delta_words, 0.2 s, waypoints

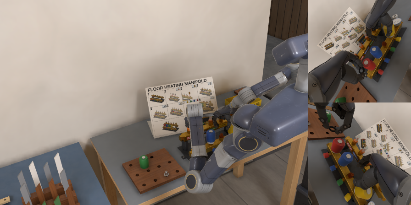R 292 993 1398, 0 100 0, -84 0 54, 40, tips 15 19 124, 24 74 125, 6 74 125, -10 40 66, -22 39 60. L 146 962 1302, 0 100 0, -5 0 -100, 17, tips 16 -31 124, 23 -62 126, 6 -63 125, -10 -42 57, -22 -41 53. Base. Camera 1129, -3 51 86, 100 7 0

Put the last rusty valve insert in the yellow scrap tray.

R left 1 down 21 tipaway 0t500500500i500500500l500500500 L left 28 down 1 near 19 tipaway 0 close 15t500494499i500503499m500503499r500500501l500500500 B500500500
